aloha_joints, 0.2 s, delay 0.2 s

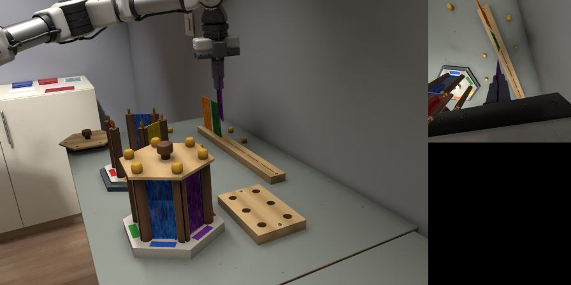R joints -50 101 87 78 82 95 65, 828 116 190, 2 2 -100, 100 -5 2, 1. Torso joints 624. Base. Camera 551 -798 388, 25 90 -35, 96 -29 -5
[-0.879, 1.761, 1.515, 1.358, 1.424, 1.657, 1.131, 0.01, 0.624, 0.000, 0.000, 0.000]

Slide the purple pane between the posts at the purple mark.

[-1.033, 1.821, 1.393, 1.705, 1.352, 1.709, 1.196, 0.00, 0.625, 0.000, 0.000, 0.000]
